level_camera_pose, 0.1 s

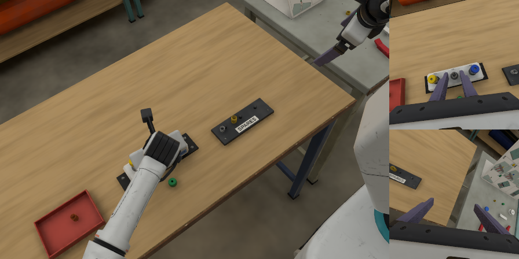R 326 657 683, -15 88 44, 62 -26 74, 128. L -181 785 431, -25 86 45, 87 0 50, 36. Base. Camera 860, -7 84 54, 100 9 0
R582664421485588544562474574128 L455696358475586545587500550036 B500500500

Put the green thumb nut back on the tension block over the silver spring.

R582664421485588545562473574128 L455695358475586545587500550036
